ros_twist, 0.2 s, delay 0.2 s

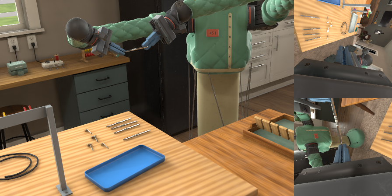R 694 -438 1098, -49 67 -56, 66 -14 -74, 2. L 749 -322 1134, 56 -64 -53, 31 -43 85, 5. Camera 2005 -105 1402, -92 -17 -36, -15 99 -6

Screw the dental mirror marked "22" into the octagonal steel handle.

right_twist: {linear: {x: -0.003, y: -0.001, z: 0.002}, angular: {x: 0.00, y: 0.00, z: 0.00}}
right_gripper: {position: 0.013}
left_twist: {linear: {x: -0.003, y: -0.001, z: 0.002}, angular: {x: 0.00, y: 0.00, z: 0.00}}
left_gripper: {position: 0.000}
